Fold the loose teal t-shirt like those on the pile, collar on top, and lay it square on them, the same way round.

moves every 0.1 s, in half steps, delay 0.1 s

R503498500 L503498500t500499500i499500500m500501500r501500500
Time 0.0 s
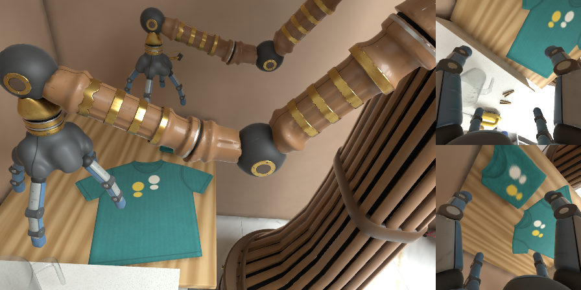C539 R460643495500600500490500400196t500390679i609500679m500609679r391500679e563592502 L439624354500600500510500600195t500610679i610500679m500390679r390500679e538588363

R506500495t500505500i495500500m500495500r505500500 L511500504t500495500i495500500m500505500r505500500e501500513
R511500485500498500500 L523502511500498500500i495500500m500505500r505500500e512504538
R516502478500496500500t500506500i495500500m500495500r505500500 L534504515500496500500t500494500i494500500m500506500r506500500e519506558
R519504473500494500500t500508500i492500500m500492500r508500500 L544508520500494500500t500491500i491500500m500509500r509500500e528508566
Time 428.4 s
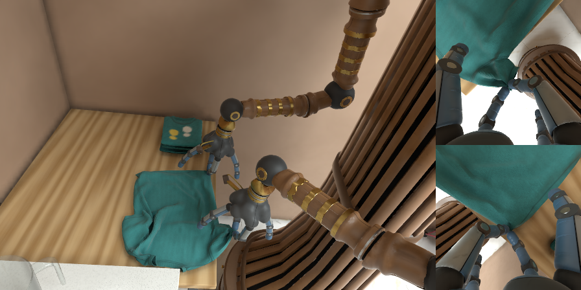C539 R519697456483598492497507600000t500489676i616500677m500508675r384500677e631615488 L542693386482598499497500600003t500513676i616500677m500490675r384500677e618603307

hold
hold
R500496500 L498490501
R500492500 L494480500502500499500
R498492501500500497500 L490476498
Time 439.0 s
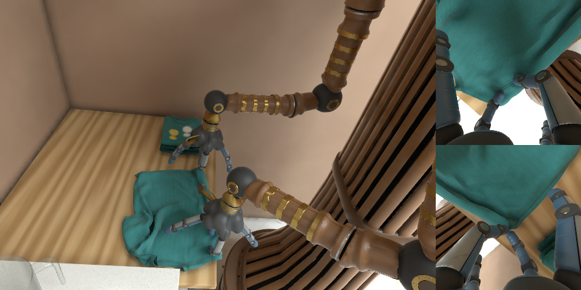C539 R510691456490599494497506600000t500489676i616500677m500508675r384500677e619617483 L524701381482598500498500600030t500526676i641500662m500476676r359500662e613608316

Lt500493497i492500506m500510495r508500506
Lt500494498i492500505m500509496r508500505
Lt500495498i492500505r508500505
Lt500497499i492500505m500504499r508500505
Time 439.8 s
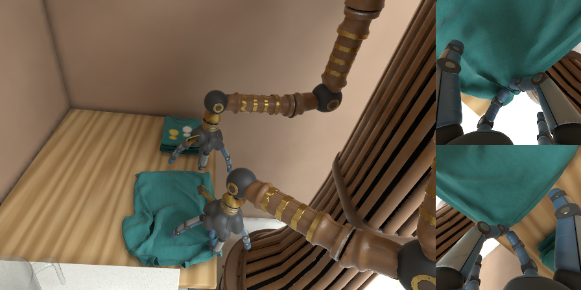C539 R510691456490599494497506600000t500489676i617500676m500507675r384500677e619617483 L524702381482598499497500600006t500516673i621500675m500490670r379500675e613608316

Rt500501502m500502503 L502498499t500500501i497500501m500501501r503500501
Rt500505500m500498501 Lt500499500i497500501m500503499r503500501
Rt500505500m500496500 Lt500498500i497500501r503500501
Rt500504500m500496500
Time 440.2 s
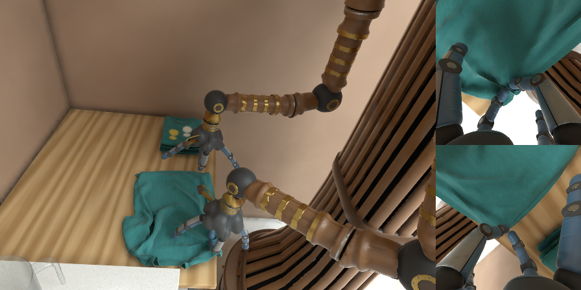C539 R510691456490599494497506600000t500491679i645500658m500510679r355500658e619617483 L524702381482598499497500600005t500515674i616500677m500490672r383500677e613608316

Rt500503499m500496498r500500501 Lt500500501m500500501
Rt500507496i497500502m500490494r503500503
Rt500512493i494500505m500483490r507500506 Lt500503502m500497503
Rt500514491i491500507m500479487r508500506 Lt500504503i501500499m500495503r499500499
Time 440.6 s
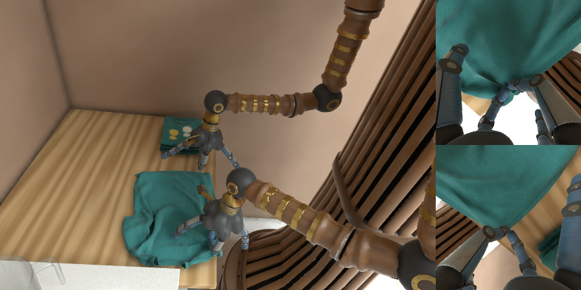C539 R510691456490599494497506600000t500493679i643500661m500508679r356500659e619617483 L524702381482598499497500600004t500514674i615500677m500490673r384500677e613608316

Ri493500506r508500506 Lt500505503i505500498m500494503r495500498
Ri495500504r508500506 Lt500505503i510500495m500495503r490500495
Rt500513492i497500502r508500505 Lt500505503i512500494m500495503r488500494
Rr508500505 Lt500505503i512500493r488500493
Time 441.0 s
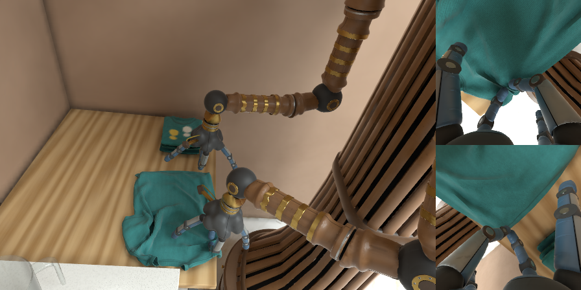C539 R510691456490599494497506600000t500494678i632500669m500508679r366500667e619617483 L524702381482598499497500600009t500515675i622500674m500486675r378500674e613608316

Ri498500501r508500505 Lt500505503i511500493m500495503r489500493
Rr508500505 Lt500505503i509500494r491500494
Rr509500505 Li508500495r492500495
Rr509500504 Li506500496r494500496
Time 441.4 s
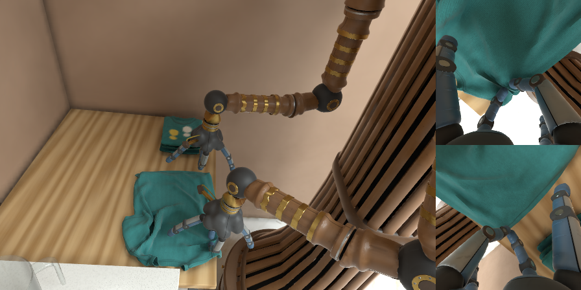C539 R510691456490599494497506600000t500494678i625500673m500508679r376500673e619617483 L524701381482598499497500600011t500516676i635500666m500485676r365500666e613608316

Ri504500497r508500504 Li504500497r496500497
R503498500i506500496m500481488r504500502 Lt500504502i503500497m500497501r497500497
R509500498t500508494i506500496m500487491r494500497 Lt500500501i500500499m500503499r499500499
R516502497500500503500t500502498i513500491m500495497r480500489 L503506500t500495498i495500504m500509495r505500504
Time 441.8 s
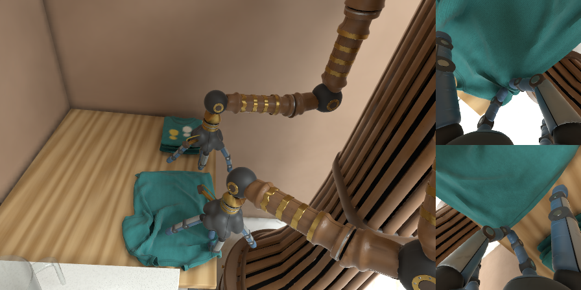C539 R510691456490599494497506600000t500494678i625500674m500508679r384500677e619617483 L524701381482598499497500600011t500516676i640500662m500485676r359500662e613608316

R519502494500500506500t500491500i519500485m500507500r478500487 Lt500493497i492500506m500513493r508500506
R517502493t500496501m500504501r480500487 L503504500t500494497i492500506r508500506
R517504495500500503500t500492501m500508501r487500490 Li492500505r508500505
R516504497501500504500t500497501i508500494m500504501 Li492500505r508500505
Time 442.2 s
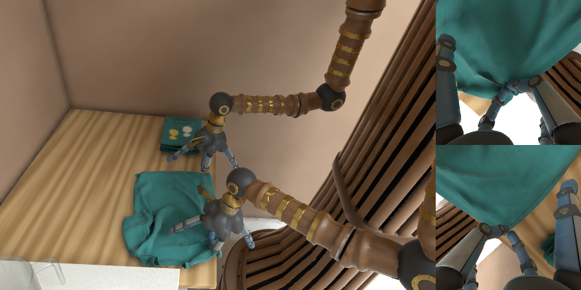C539 R514692455488599494497506600004t500488679i637500665m500511678r359500662e624617485 L524702381482598499497500600000t500511674i633500668m500492673r367500668e613608316

R513504497t500492500i507500494m500508500 Li492500505r508500505
R513506497500500503500t500499500i507500493m500502500 Li492500505r508500505
R513508497498500504500t500494500i504500496m500507500 Li491500505r508500504
R511508498500500506500t500498499i502500498m500503500
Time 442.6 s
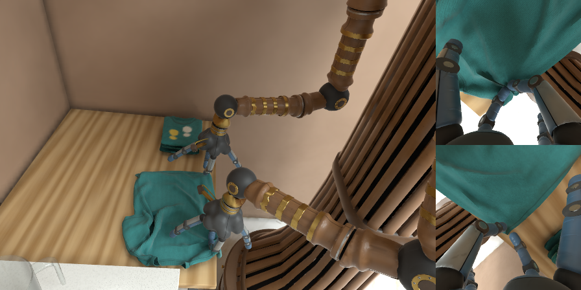C539 R516693454485599494497505600016t500482679i644500659m500517679r354500658e627616487 L524702381482598499497500600000t500511674i623500674m500492673r376500674e613608316

R511508498t500493499m500508500 Lr504500502
R511508498t500489500m500511500 Li497500501r504500502
R510510499t500485500m500516500
R507512499 Li498500501r503500501
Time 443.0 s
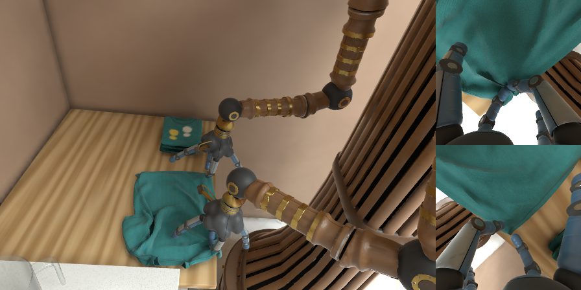C539 R518695453483598494497505600035t500472679i646500657m500527678r354500658e630616487 L524702381482598499497500600000t500511674i617500677m500492673r382500676e613608316

R504512499t500494500
R503510500 Li499500500
R501510502
R501510502
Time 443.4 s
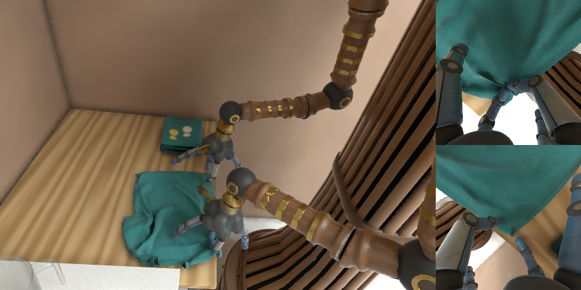C539 R519698453483598494497505600054t500464679i646500657m500537679r354500658e630616487 L524702381482598499497500600000t500511674i615500677m500492673r385500677e613608316

R503510500
R503510500
hold
hold
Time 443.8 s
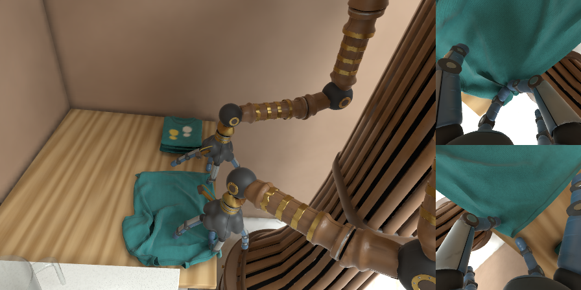C539 R519700453483598494497505600054t500463679i646500657m500537679r354500658e629616487 L524702381482598499497500600000t500511674i615500677m500492673r385500677e613608316

hold
R501500502
R501502502
hold
hold
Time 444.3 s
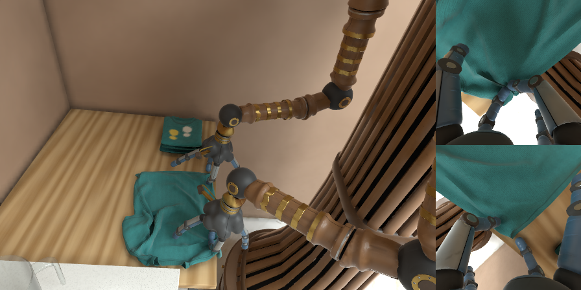C539 R519700453483598494497505600054t500463679i646500657m500537678r354500658e629616487 L524702381482598499497500600000t500511674i615500677m500492673r385500677e613608316

R502502499
hold
Rm499500501
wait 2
R502504499t500504499i499500502m500496499r501500500
R503504497t500508497i494500505m500490496r504500503
